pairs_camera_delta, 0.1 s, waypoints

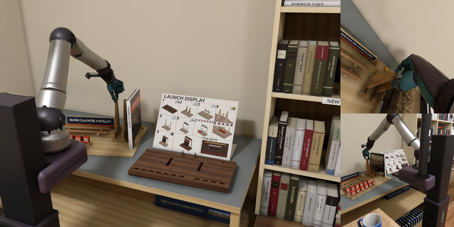R -303 -82 1827, 18 93 32, 14 -35 93, 14, tips 15 26 124, 15 66 125, 6 43 75, -10 41 66, -21 39 60. Base. Camera 802, -1 -93 -36

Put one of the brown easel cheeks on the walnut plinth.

position x=+0 y=+16 z=+7 rotation rx=+0.0 ry=-0.1 rz=+0.2 grip=-6 thumb thumb_x=+0 thumb_y=+3 thumb_z=+0 index index_x=+0 index_y=-5 index_z=+0 middle middle_x=+0 middle_y=+0 middle_z=+0 ring ring_x=+0 ring_y=-1 ring_z=+0 little little_x=+0 little_y=+0 little_z=+0 | base forward=+0 left=+1 turn_left=+0.0
